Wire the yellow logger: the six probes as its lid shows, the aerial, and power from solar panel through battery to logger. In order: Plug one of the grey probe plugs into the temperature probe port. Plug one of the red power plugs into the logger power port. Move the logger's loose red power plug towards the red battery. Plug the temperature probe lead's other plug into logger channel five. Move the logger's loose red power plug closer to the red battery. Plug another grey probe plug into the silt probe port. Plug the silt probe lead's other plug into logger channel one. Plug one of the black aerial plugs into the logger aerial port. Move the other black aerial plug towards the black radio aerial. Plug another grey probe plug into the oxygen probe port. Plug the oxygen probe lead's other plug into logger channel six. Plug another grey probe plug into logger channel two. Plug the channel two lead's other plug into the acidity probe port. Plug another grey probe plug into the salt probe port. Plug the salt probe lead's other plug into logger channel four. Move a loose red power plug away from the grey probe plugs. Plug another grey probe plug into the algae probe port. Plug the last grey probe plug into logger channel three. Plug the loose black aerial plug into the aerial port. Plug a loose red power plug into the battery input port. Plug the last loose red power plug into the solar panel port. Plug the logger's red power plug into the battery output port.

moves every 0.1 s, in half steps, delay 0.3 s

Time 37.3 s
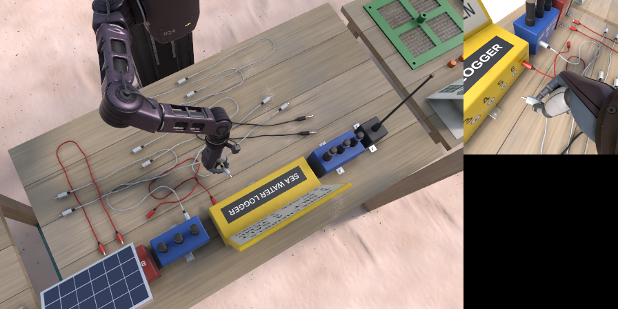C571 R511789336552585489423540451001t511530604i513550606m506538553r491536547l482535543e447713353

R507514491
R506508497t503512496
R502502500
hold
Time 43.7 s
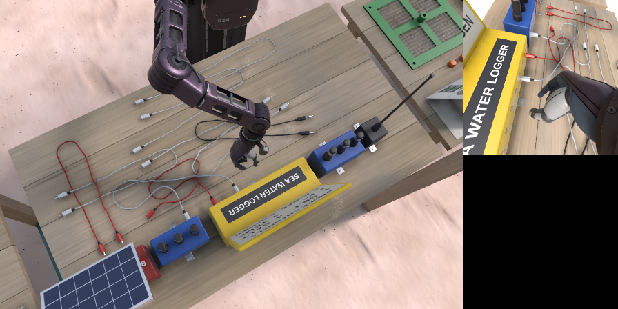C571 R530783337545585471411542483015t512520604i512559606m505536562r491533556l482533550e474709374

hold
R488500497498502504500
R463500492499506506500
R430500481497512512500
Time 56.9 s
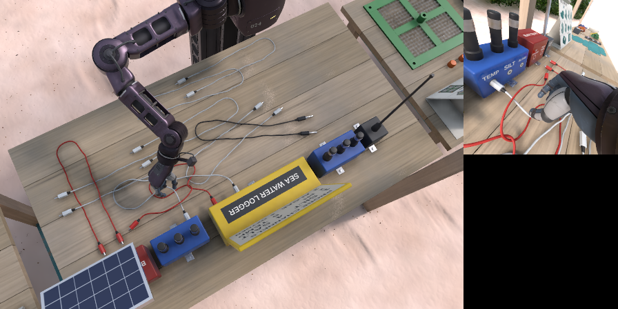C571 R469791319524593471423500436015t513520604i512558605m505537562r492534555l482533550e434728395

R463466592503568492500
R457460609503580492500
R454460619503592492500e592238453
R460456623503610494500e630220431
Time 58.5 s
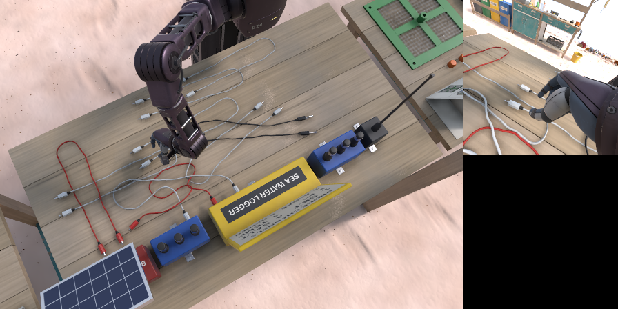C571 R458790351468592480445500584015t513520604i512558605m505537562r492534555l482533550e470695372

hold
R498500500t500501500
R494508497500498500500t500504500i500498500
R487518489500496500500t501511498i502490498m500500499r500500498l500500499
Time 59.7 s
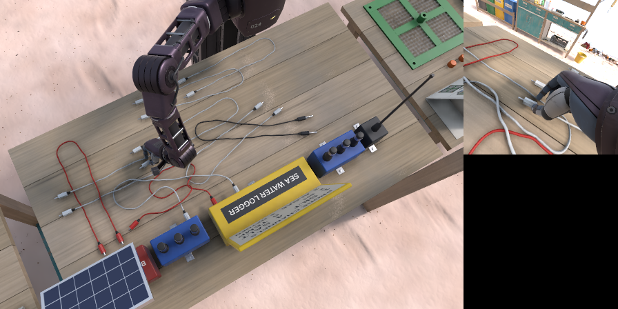C571 R451801346471593479441500581006t513526604i513554605m506537562r492534555l482533550e468704369

R502500502t500506500i500494500
Rt500506498i501494498
Rt501515494i502486494m500500498r500500498l501500498
Rt502523490i504478490m500500497
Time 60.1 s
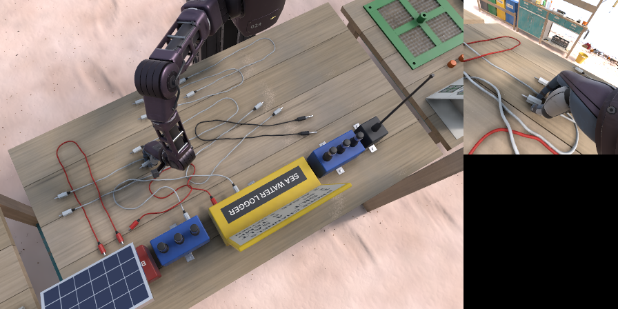C571 R450804346471593478440500580004t513528605i513552606m506537562r492534555l482533550e468707368

Rt502517493i503484493r500500497
Rt501510497i502490497m500500497l501500498
R500494502m500500497r500500498
R500488502r500500498l501500498
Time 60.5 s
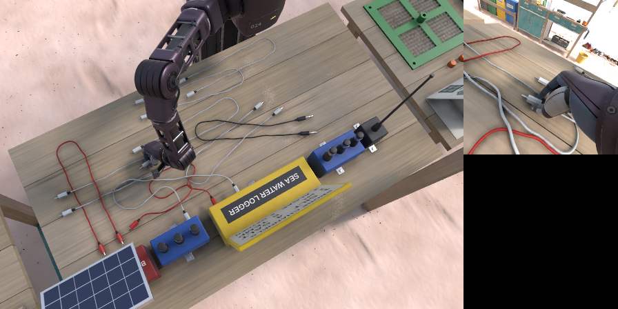C571 R450804346471593478440500580001t513530604i513550605m506537561r492534554l482533549e469707368

R502474502i501489496m500500497r500500498l500500498
R502460502
R502440500500498500500m500500497r500500498l500500498
R504430496498494498500
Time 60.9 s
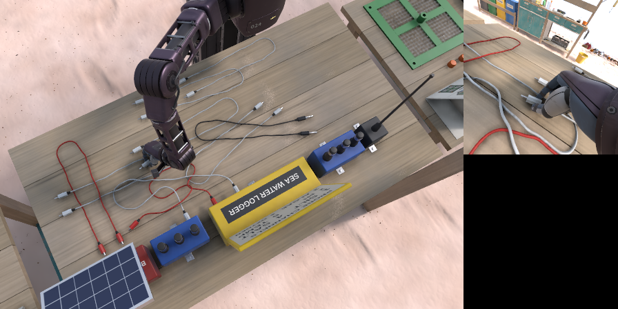C571 R450803346471593478440500580002t513529604i514551606m506537557r492534552l483533547e468706368

R506436483496478496500
R511452469491458493500m500501498r500501498l500501499
R515472448489438487500
R519488434486422481500
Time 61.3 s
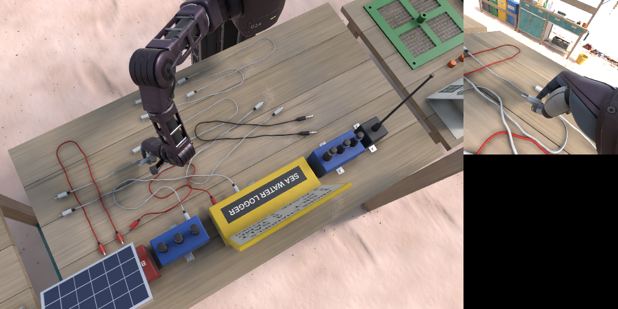C571 R450793345472593477439501579002t513529605i513550605m506537554r492533550l482533545e466698372

R521498426486414477500i502490497r499501499l500501499
R522502423489412475500t502514495i502488496
R522502421493412475500t502516494i502486494e454516525
R522504421497412474500t502518493i503483493r500501499e456528519
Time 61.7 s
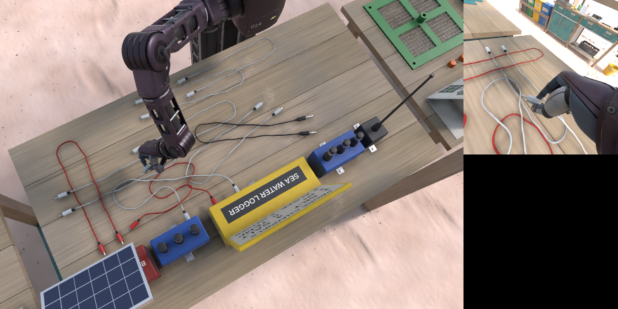C571 R453787335491593464415512551003t513529605i513550605m506538553r492534548l482534544e463691377

R522506421501416474500t503520492i504481492l500501500
R522506423502424476500t503523490i504478490
R519514432502440482500i500477489r500501500
R517520446501460488500t506521491i495478489
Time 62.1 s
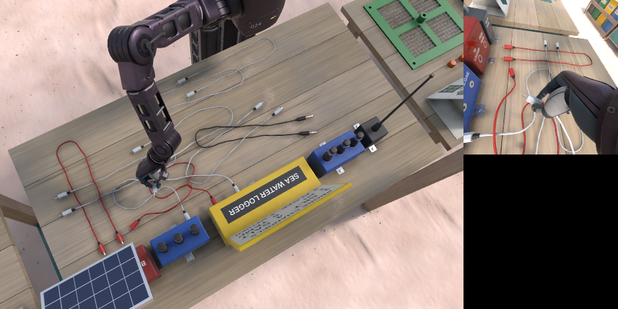C571 R459787320529589466405529495002t513530604i513551605m506538552r491535547l482535543e454694382

R516528460501480494500t510521491
R517530470
R514524479t510522490i502478490
R511518487t507517493i501483493
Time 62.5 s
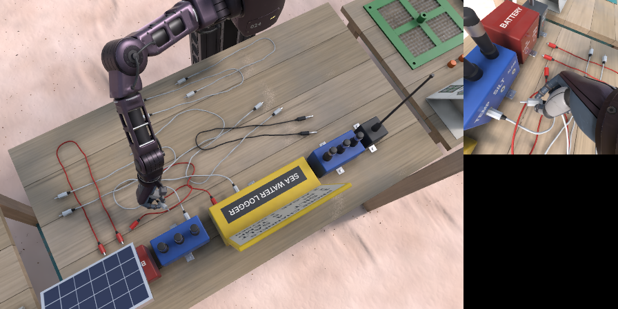C571 R464790308551585485419541458000t508531604i515550605m506538552r491536547l482535543e449707381

R506508495t504510496i500490496
R502502500
Rt499510497
hold
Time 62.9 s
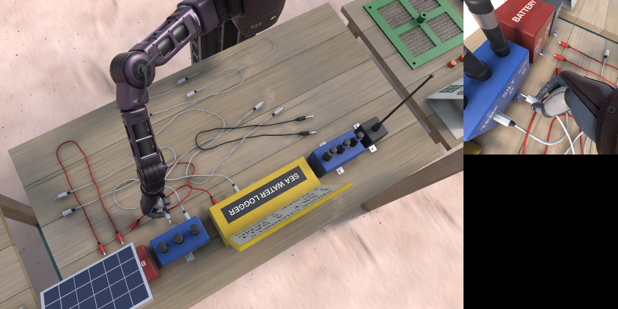C571 R466795303552584487421542456002t515530604i514551605m506538552r492536547l482535543e453711376

hold
R504500502500498500500
R512502495498490500500
R521504488498484500500
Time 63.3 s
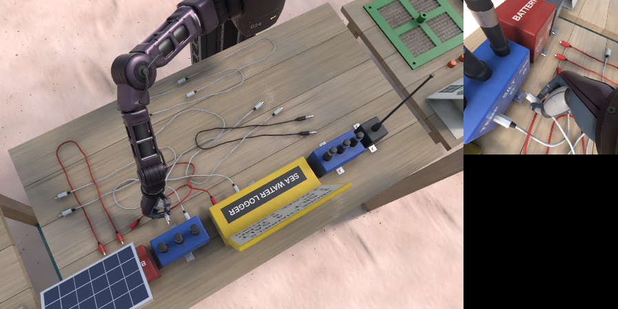C571 R466795302553584486421542456002t516529604i513551605m506538552r492536547l482535543e453712376

R521502486500486500500t498511496
R515500488
R509498489
R507498491
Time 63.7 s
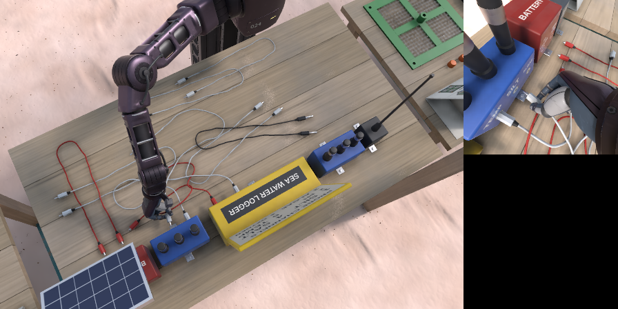C571 R468796301553584489423542451002t516529605i513551605m506538552r492536547l482535543e454713375

R503498492
R499498492
R499498492t502513496i502486496
R501498494t503515495i503484495
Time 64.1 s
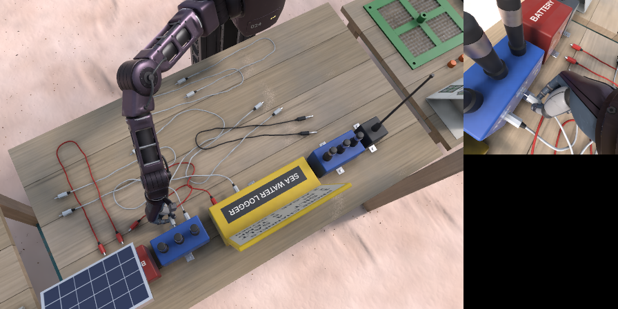C571 R470796299554584491425542449002t513529604i513551605m506538552r492536547l482535543e456715373

Rt504517494i503482493
Rt505520492i504480491
Rt506522491i504478490
Rt506523490i504477489
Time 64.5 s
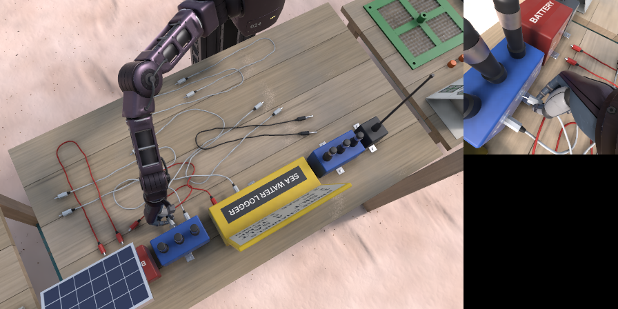C571 R469796297554584491425543449002t511530604i513551606m506538552r492536547l482535543e457716372

hold
R504496500t506520492i503480491
R500498504t506518493i501482492
R495498513500502500500t507516494i500483493
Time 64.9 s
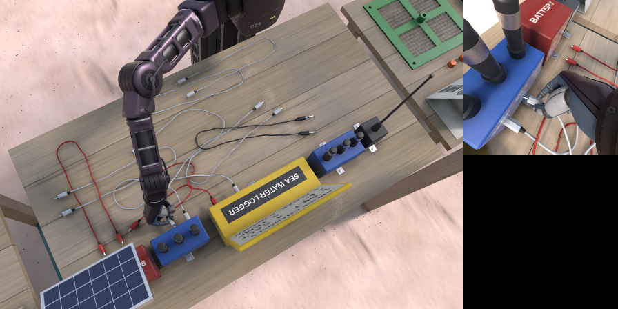C571 R469796297553584491425542449001t511530604i514550605m506538552r492536547l482535543e457716372

R488496523500508500500t507514495i501487495
R487494527500510500500t504508498i501492498
R489494527500512500500t501507498i501494498m500500501
R494494519500510500500t499506498r500499501l501499501
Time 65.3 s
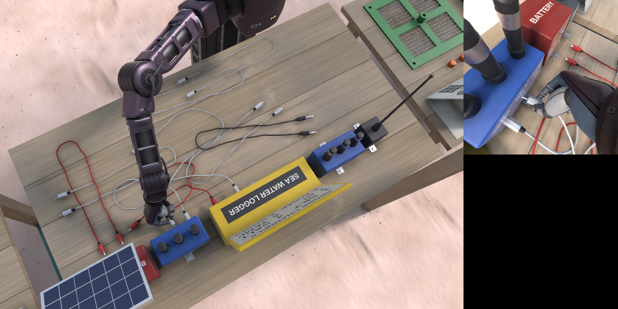C571 R469796298554584491425542449002t512530604i513550605m506538552r492536547l482535543e456715373

R497496510m500500502
hold
hold
hold
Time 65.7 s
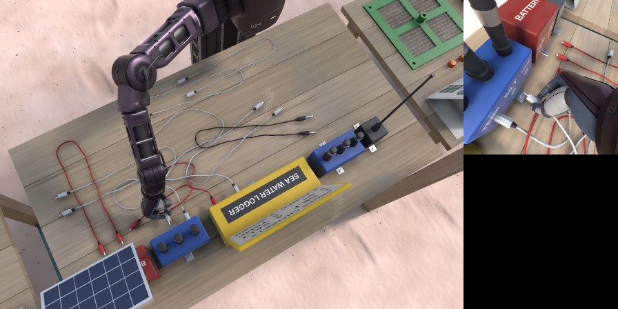C571 R466795302553584487421543455003t515529605i513551605m506538553r492536547l482535543e453712376

R511502493502492502500t500510497i502490497
R520504484502488502500t500511497i502489497
R520504482502490502500m500500499r500501499l500500499
R513500487
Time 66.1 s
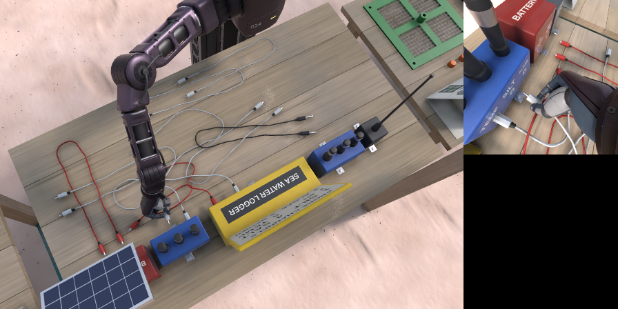C571 R466795302553584486421543456003t515529604i513551605m506538554r492535548l482534544e453712376

R507498491t499511496i501489496
R507498491m500500499l500501500
R505498493
R503496494
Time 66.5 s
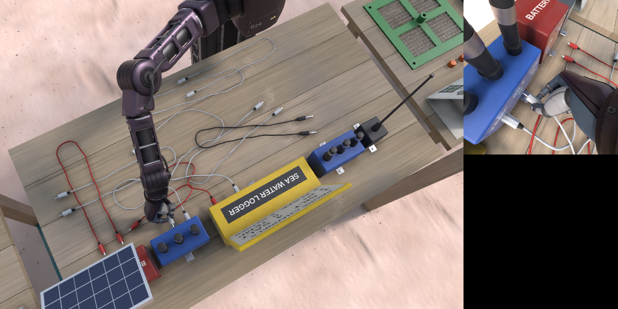C571 R469796299553585491423543452002t515529605i513551606m506538554r492536547l482535543e457714373

R500496496
Rt501511496i502487495
Rt502514495i503485494
Rt502516494i503483493
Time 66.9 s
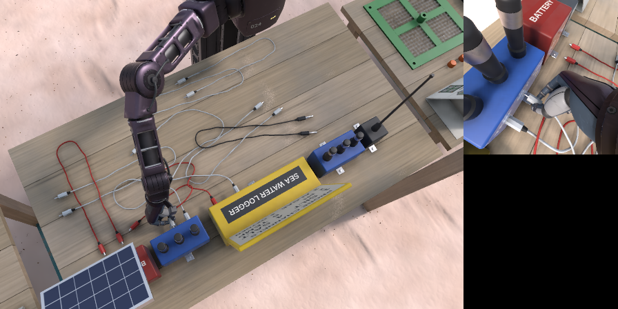C571 R470796297553585491423543452002t513530604i513551605m506538553r492536547l482535543e458715372

Rt502519493i503481493
Rt503521491i504479491
Rt503523490i504477490
R506498497t505532483i507469482
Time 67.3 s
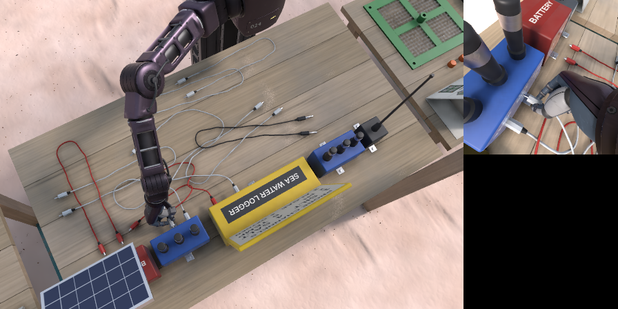C571 R469796297553585491423543452002t513529604i513550605m506538553r492536547l482535543e458715372

R510496495t506535480i508465478
R515496490i508465477
R519496486
R520498484e530498483
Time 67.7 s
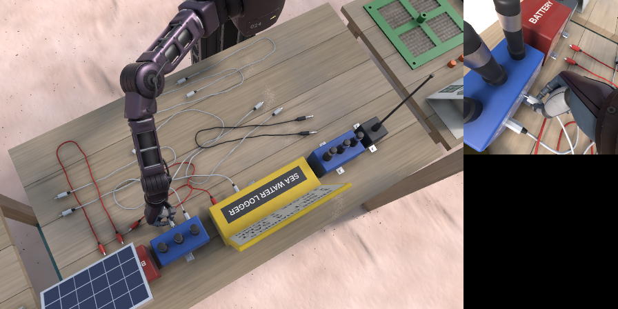C571 R469796297553585491423543452001t513530604i514551605m506538553r492536547l482535543e458715372

R522496482i508464477e540492480
R522494482e538490482
hold
Rt508534479i508464477
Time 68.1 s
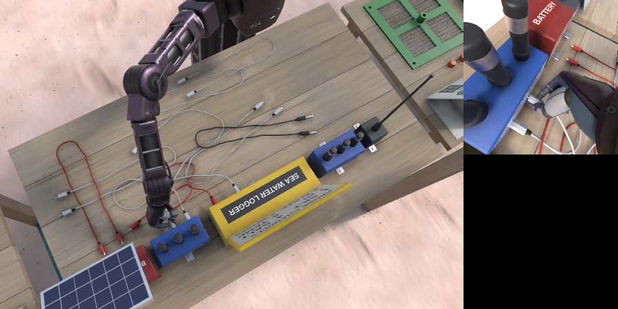C571 R471796296552585491423543453000t512531604i513551605m506538553r492536547l482535543e461715370

R515498492498498500500
hold
hold
R506498497t506525487i506470485
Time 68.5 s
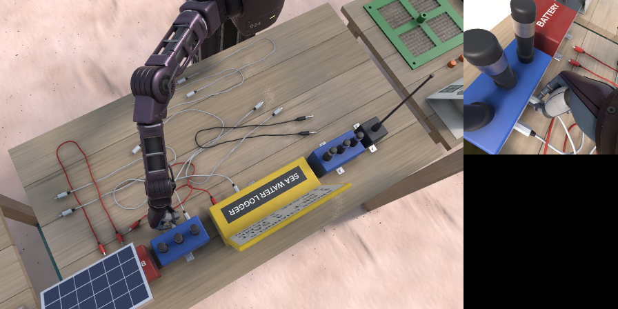C571 R472796294552585491423543453000t510532603i513552605m506538553r492536547l482535543e466714368

R500498504500500500500t502509497i502489497
R501498506t500499500i500501500
R502496504t500497500i500503500
R501488506t500495500i500504500
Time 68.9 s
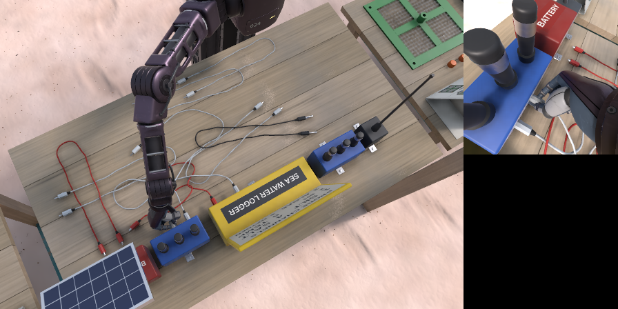C571 R472796294552585491423542452000t510533603i513553606m506538553r492536547l482535543e466713368

R497474512t501488500i500506499m500499504r500498502l500499503
R490456525t501490501i500505499m500500505r500498503
R484442542502506502500t502493501i500503499m499500506r500498506l500499503
R478444562506518503500i500499500m499500505
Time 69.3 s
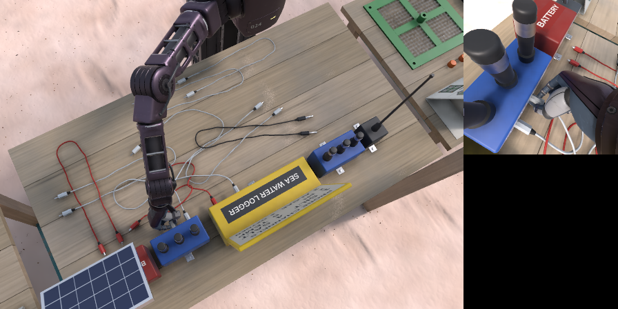C571 R472795295552585491423542452005t510530603i512557606m506538553r492536547l482535543e465712368

R476454583513532507500i500497500m500499504l501498503
R474468601521548508500m500499503r500500502
R471476613525560508500m500500502r500500502
R470484618525568508500l500500502
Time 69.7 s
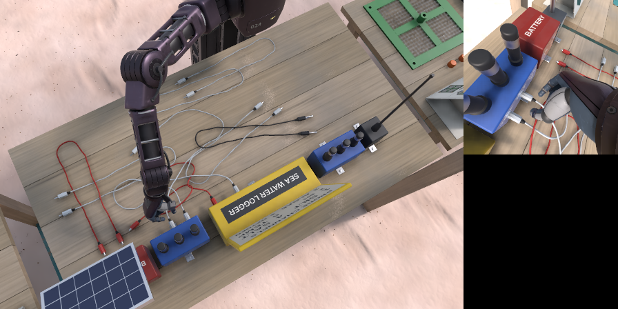C571 R469786301551586490420542457017t512520604i512562605m505537559r492534553l482534546e461702374

R470490620523572508500e523446526
R473498615514576515500e520458520
R477506615506580523500e521468514
R481514610500582536500e532480497
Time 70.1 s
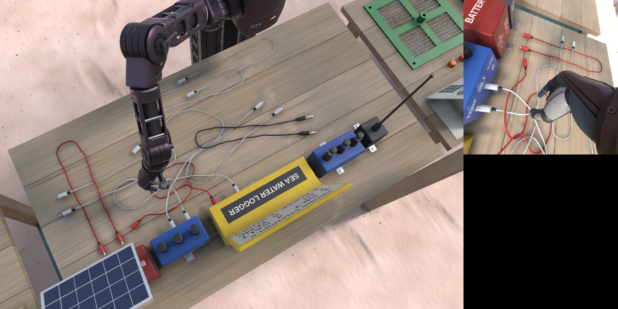C571 R463781322542589485409542494015t512520604i513559605m505536562r492534555l482532549e464686380

R485518608499580546500e532500483
R484522602501576550500e513522473
R483526592505570548500e487544471
R481532570506556538500e473556471
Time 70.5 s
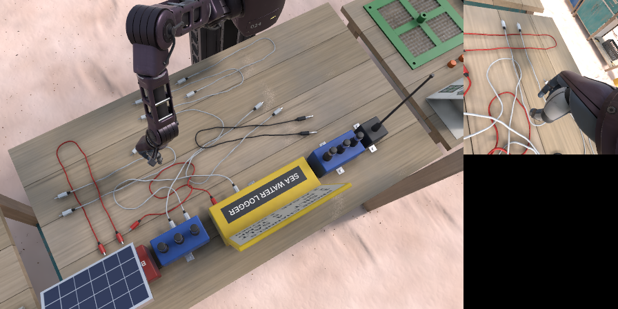C571 R457782343519594473415529543015t512520604i513559605m505536562r492534555l482533550e469678383

R481534546507540525500e473558475
R484530522503522514500e474548484
R489524507e477536492
R496514500500502502500e486520497
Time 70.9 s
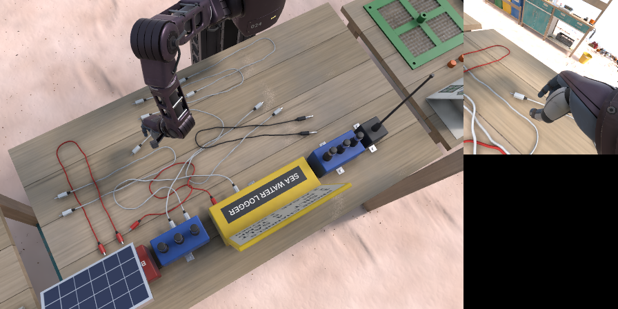C571 R452787361476594475438505578015t512520604i513559605m505536562r492534555l482533550e469685378

hold
hold
hold
hold
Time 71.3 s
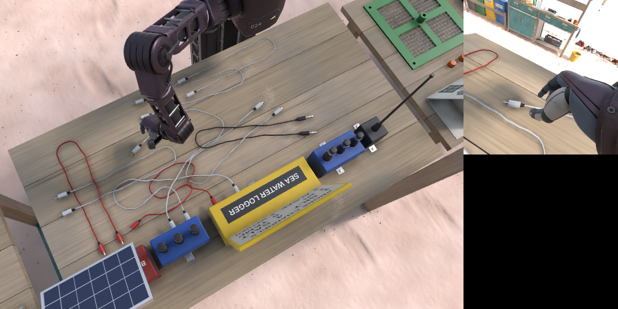C571 R449792363468593480446500584015t512520604i513559605m505536562r492534555l482533550e465692376

hold
R492508497500490500500
R481518492500478500500
R467532487502464500500
R460538486502458498500
R465540487500464498500
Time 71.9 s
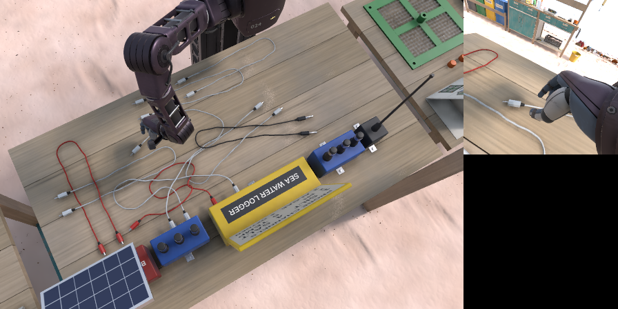C571 R449792363469593479445500583015t512520604i513559605m505536562r492534555l482533550e465692376

R477538490500476498500
R489528493
R496520496t500504500i500496500
R500510498
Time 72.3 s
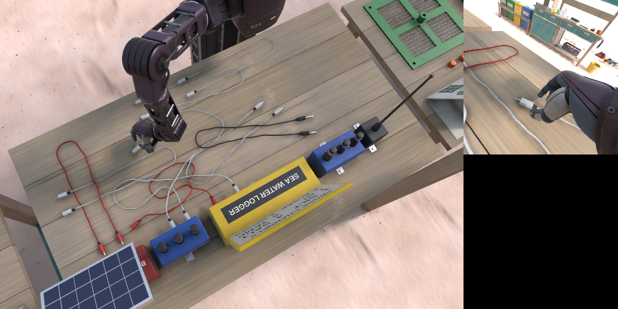C571 R442799360476593473426500567015t512520604i513559605m505536562r492534555l482533550e463697375

R502504500t500504500i500496500
Rt500504500i500496500
Ri500496500
R500500502t500504500i500496500
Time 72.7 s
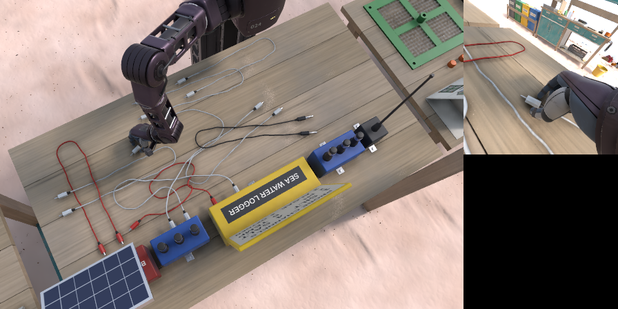C571 R440804359477593472423500564011t512523604i513557605m505536562r492534555l482533550e462701373

Rt500504500i500495500
Rt500504500i501495500
Rt500501500i500498500
Rt501509497i502492497m500500499r500500499l500500499
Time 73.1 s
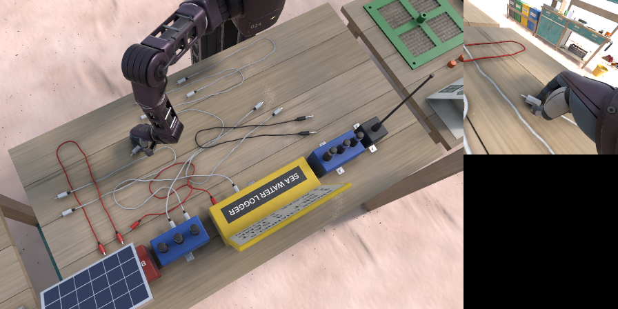C571 R440804359477593472423500564006t513526604i513552605m505537562r492534555l482533550e462701373

Rt502518493i503484493m500500497r500500498l500500498
Rt502524490i504478490r500500497l501500498
Rt501516494i502485494m500500497l501501498
R502496502t501509497i501491497m500500497r500500498l501501498
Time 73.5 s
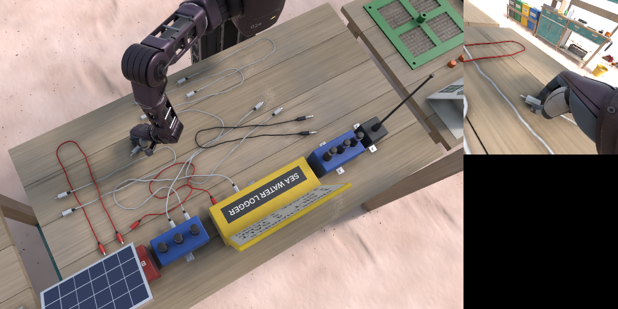C571 R440804359477593472423500564003t513527605i514550605m505537562r492534555l482533550e462701374

R502488502r500500498
R502472502m500500497r500500498l500500498
R500454500r500500498l500500498
R502436502
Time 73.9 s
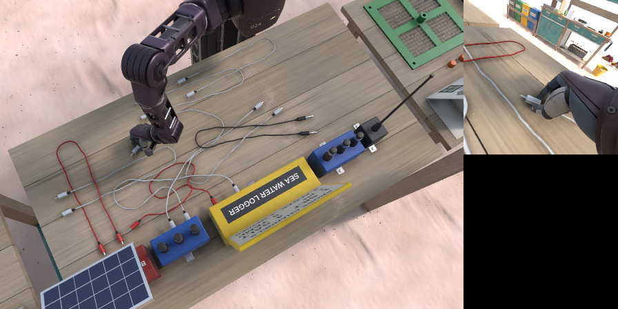C571 R440804359477593472423500564003t513528604i514550605m505537558r492534552l483534547e462701373

R502428502m500500498r500500498l500500498e511438527
R502438502e514448523
R500454500
R500478500500500502500m500501498r500501499l500501499
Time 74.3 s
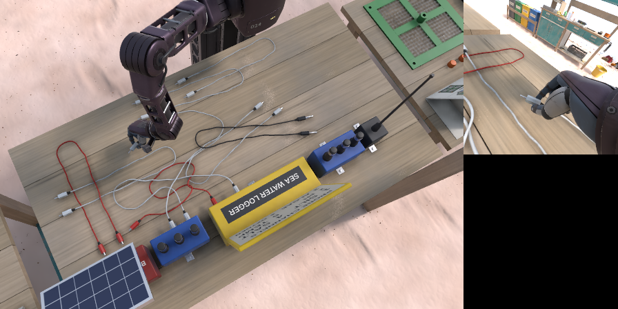C571 R440794359477593472423500564003t513528604i514550605m505537555r492534550l482534545e462694377

hold
R502498500
hold
R502498502r499501499l500501499
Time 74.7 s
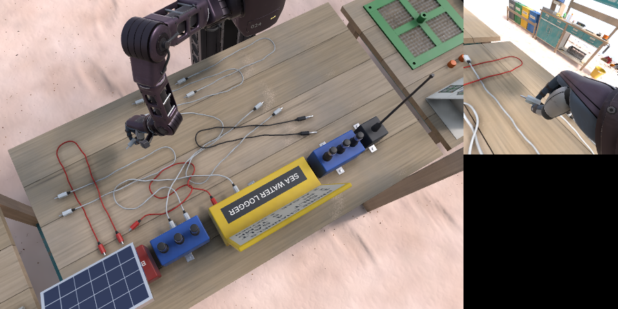C571 R440787359477593472423500564003t513528604i514550605m505538553r492534548l482534544e464685380

B499501503
B496503513
B492507528
B487511544
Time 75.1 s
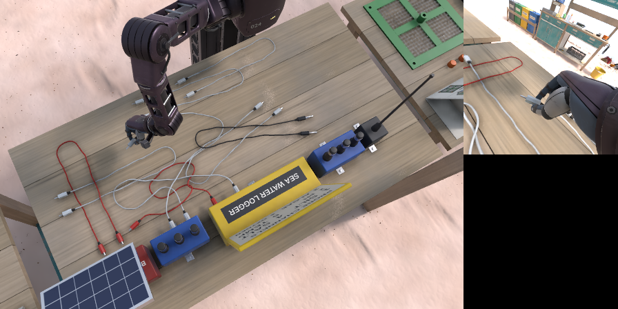C571 R440787359476593472423500564003t513528604i514550605m505538552r492535547l482535543e465685380

B484514556
B480516566
B478517573
B477517576
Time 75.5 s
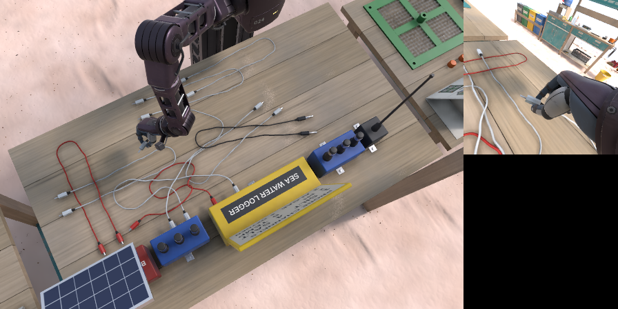C571 R452787356479593470418500557003t513528604i514550605m505538552r491535547l482535542e472685380

B477517577
B479517572
B481516566
B483514557
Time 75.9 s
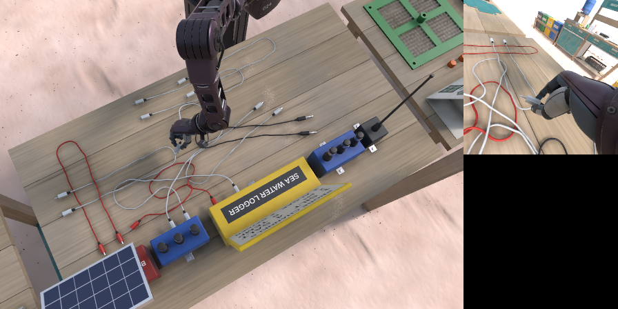C571 R479787355486593466408500538003t513528604i514550605m505538552r491535547l482535542e493685382

B487510544
B492507529
B496503515
hold
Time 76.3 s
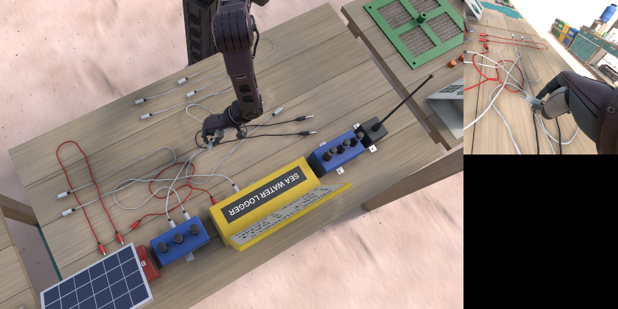C571 R502787358492593464402499521003t513528604i514550605m505538552r491535547l482535542e512686388

hold
hold
hold
R516498502499492494500e482502500
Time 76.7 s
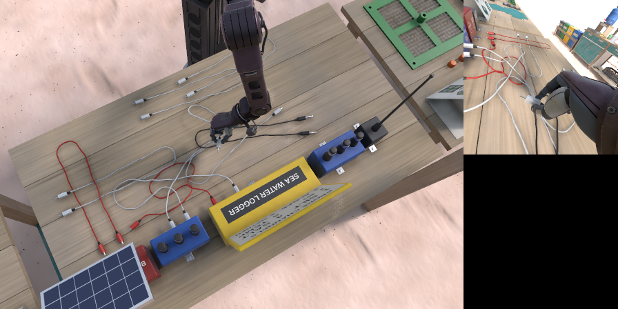C571 R507787359493593464401500517003t513528604i514550605m505538552r491535547l482535542e517686390

R534498499499482488500e466502501
R564500496498466478500
R588500493499452468500t503510497r500501500
R603500490500446464500
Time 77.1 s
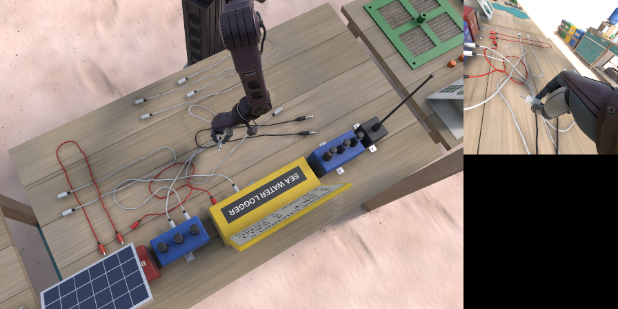C571 R509787359497593464401502514003t513528604i514550605m505538552r491535547l482535542e516685390

R607502487504444461500t502512496i501488495
R603506486507446465500t502515495i502486494e478512496
R595510484509452469500t502517494i503484493
R577516482508464479500t502519493i503483493
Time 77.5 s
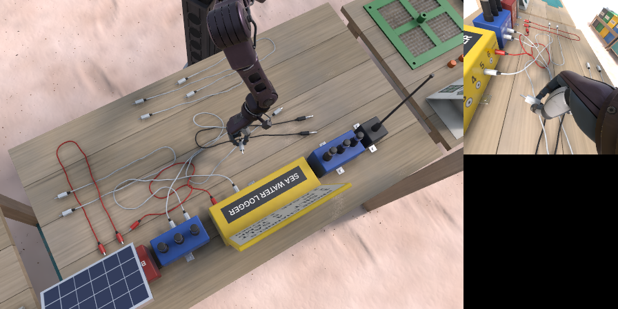C571 R527787357526591467404522483003t514528604i514550605m505538552r491536547l482535542e510685391

R556524478505476485500t502521491i503481491
R534530475503488492500t502522491i503479490
R519530474
R512524481t502518493i502482492
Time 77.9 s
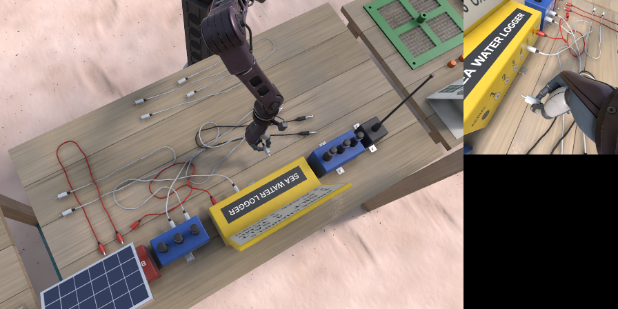C571 R544789354550585483418540459003t514528604i513549605m505538552r491536547l482535542e507688389

R507516489t501511497i500489496
R504508496t501509497i500491497
hold
hold
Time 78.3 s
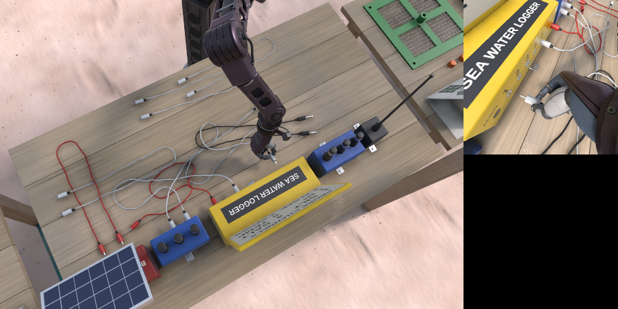C571 R548795349553584486421543457002t514529604i514549605m505538552r491536547l482535542e509695386

R500498502
hold
R506500499
R517504492500500502500
R521504488502498502500e528506495
